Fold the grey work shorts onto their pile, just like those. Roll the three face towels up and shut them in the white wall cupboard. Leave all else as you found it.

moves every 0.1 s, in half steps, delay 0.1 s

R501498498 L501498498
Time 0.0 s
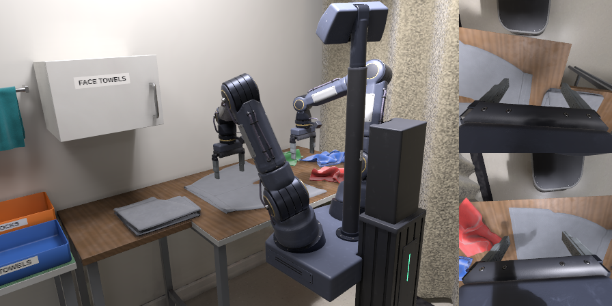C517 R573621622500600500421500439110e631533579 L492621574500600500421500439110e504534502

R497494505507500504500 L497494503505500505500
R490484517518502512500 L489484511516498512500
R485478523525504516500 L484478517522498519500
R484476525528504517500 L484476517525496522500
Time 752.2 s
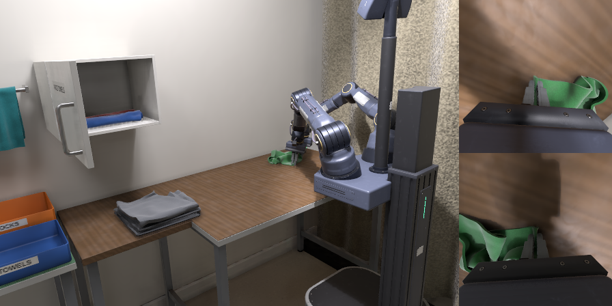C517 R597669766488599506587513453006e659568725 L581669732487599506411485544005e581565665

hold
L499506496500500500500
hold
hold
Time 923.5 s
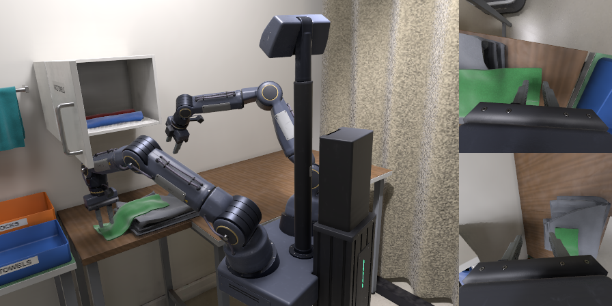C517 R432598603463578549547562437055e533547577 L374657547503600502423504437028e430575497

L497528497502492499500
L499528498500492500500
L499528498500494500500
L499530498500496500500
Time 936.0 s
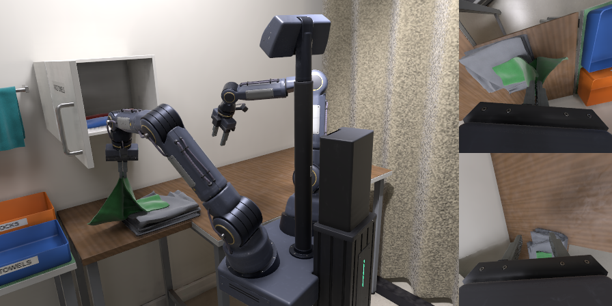C517 R481596613472588538553547429055e574539575 L394610560482595524403487478003e452549483

L527448524503518510500
L527448524503518510500
L527446522503520510500
L527446522503520512500
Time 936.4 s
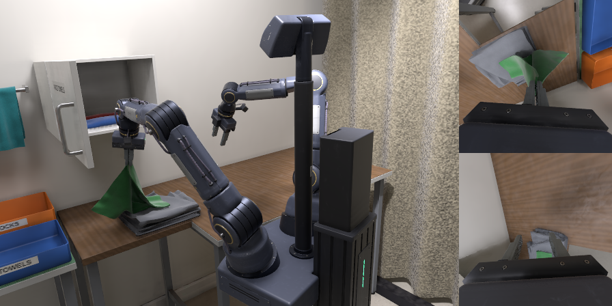C517 R481596613472588538553547429055e574539575 L399600565478593528402481490003e455547483

L526446520503518512500
L528444519503518512500
L526446518501520512500
L525444516501520512500
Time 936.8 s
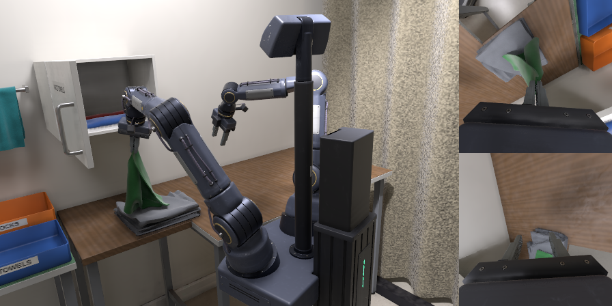C517 R481596613472588538553547429055e574539575 L404588570475591533404473502003e457545483

L523444515502520514500
L525442516502520514500
L525442514502520514500
L523442515502520514500
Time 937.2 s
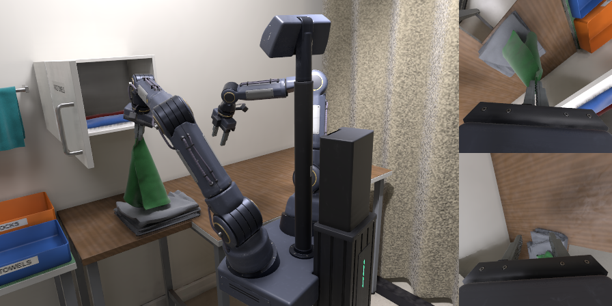C517 R481596613472588538553547429055e574539575 L409577573472588538408464516003e459544483

L520442511500520515500
L519440509500520515500
L517438508500520516500
L516438506502520516500
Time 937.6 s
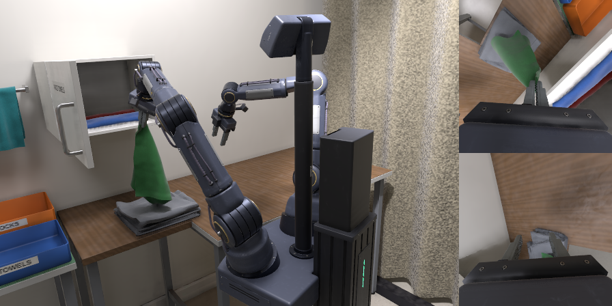C517 R481596613472588538553547429055e574539575 L413565576469585542416455529003e461544485

L515440502500518515500
L515440500500518515500
L514438498500518515500
L514438496500518516500
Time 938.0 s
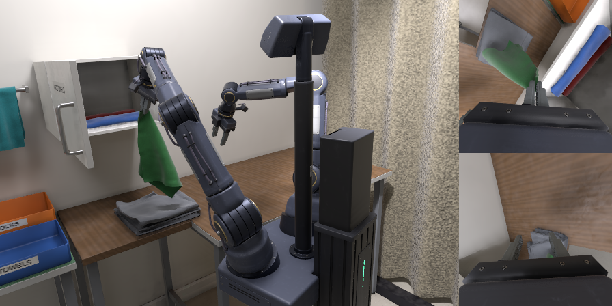C517 R481596613472588538553547429055e574539575 L415553577466582546425446539003e463543487

L513440494500516515500
L509460495501510510500
hold
hold
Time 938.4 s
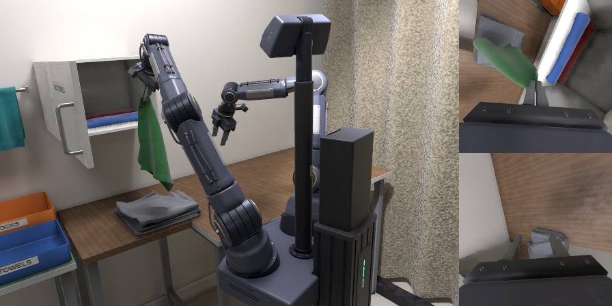C517 R481596613472588538553547429055e574539575 L417543576463579550434441546003e464543489

hold
hold
hold
hold
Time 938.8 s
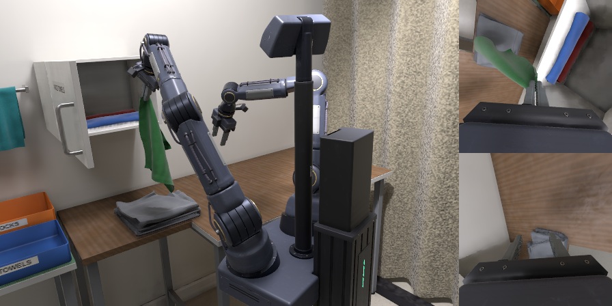C517 R481596613472588537553547429055e574539575 L417543576463579550434440546003e464543489

hold
hold
hold
hold
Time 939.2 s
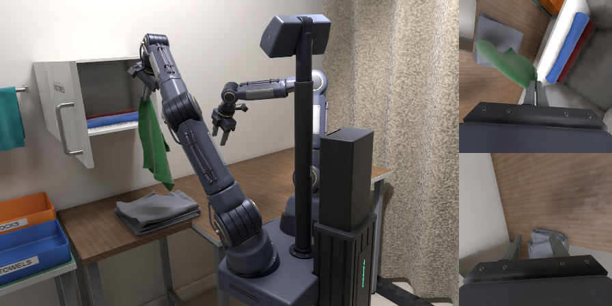C517 R481596613472588538553547429055e574539575 L417543576463579550434440546003e464543489

hold
hold
hold
hold
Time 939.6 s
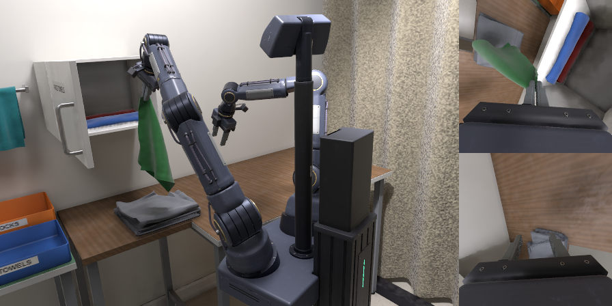C517 R481596613472588538553547429055e574539575 L417543576463579550434440546003e464543489

hold
hold
hold
hold
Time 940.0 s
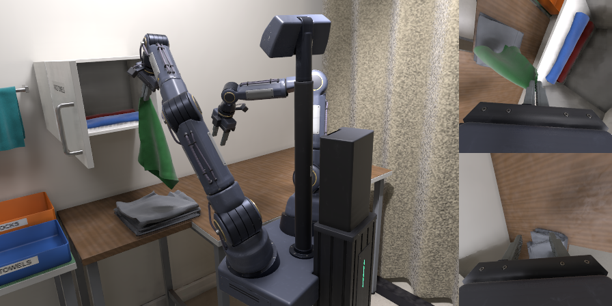C517 R481596613472588538553547429055e574539575 L417543576463579550434440546003e464543489

hold
hold
hold
hold
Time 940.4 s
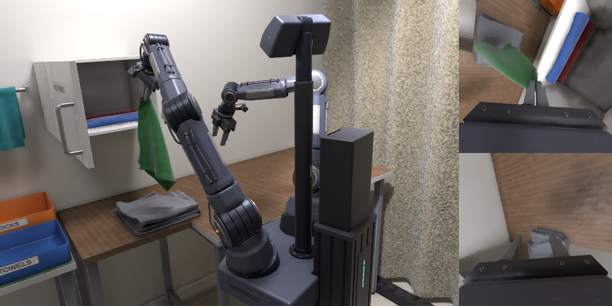C517 R481596613472588538553547429055e574539575 L417543576463579550434440546003e464543489

hold
hold
hold
hold
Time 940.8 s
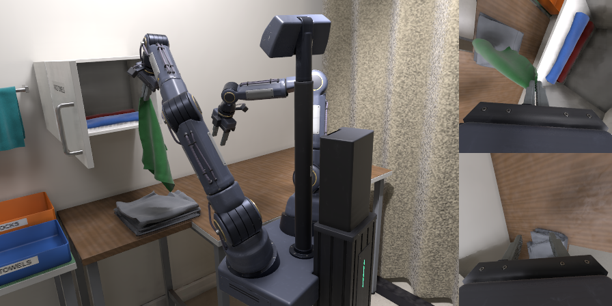C517 R481596613472588538553547429055e574539575 L417543576463579550434440546003e464543489

hold
hold
B499493496
B497481490
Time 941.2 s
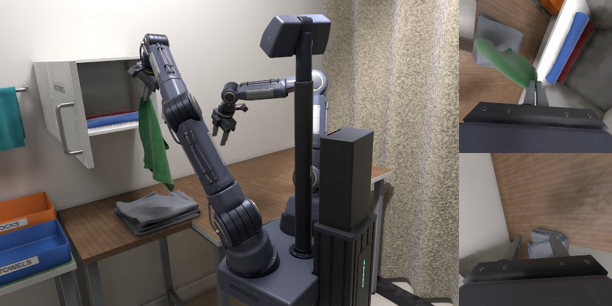C517 R481596613472588538553547429055e575539575 L417543576463579550434440546003e464543490

B494467483
B491455476
B489445471
B488439468
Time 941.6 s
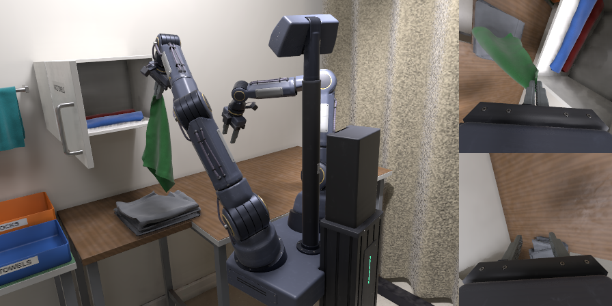C517 R499596625474588539549547426055e594539583 L434543592466579552436440549003e478543505

B488437467
B488440467
B489446470
R499498496 B491454475
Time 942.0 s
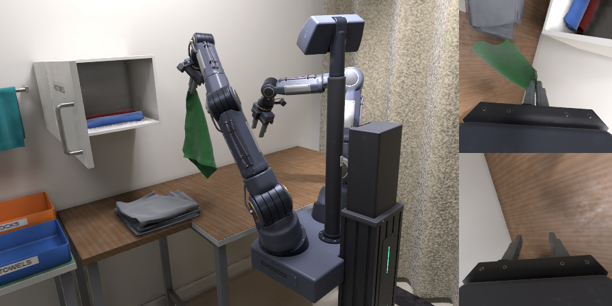C517 R532596644478588541542547422055e621539593 L464543617471579554441440555003e499543525

B494465482
B497481490
hold
hold
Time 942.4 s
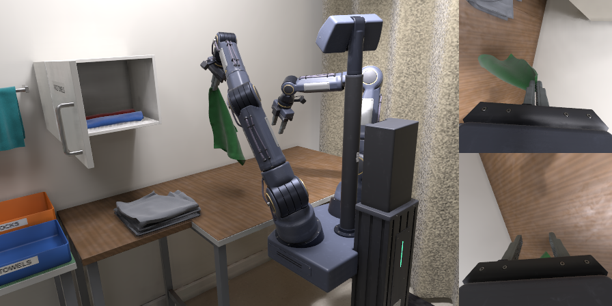C517 R549596652480588542538547420055e632539596 L479543628473579556444440557003e508543533

hold
hold
hold
hold
